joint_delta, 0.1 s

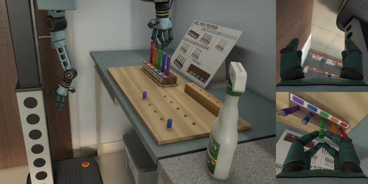R joints 77 38 -89 98 74 -77 -55, 505 -123 1083, 14 6 -99, -44 90 -1, 10, tips 19 -14 131, 19 13 131, -19 7 131, -19 -6 132. L joints -12 21 -51 43 -147 48 -46, -20 283 643, -51 8 -86, 27 -93 -25, 112, tips 19 66 131, 19 -66 131, -19 -66 131, -19 66 131. Torso joints 900. Base. Camera 15 -1149 1323, 32 86 -40, 94 -32 5

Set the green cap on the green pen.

R499501500501499501500506t500496500i500504500m500504500r500496500 Lr500500500 B500500500
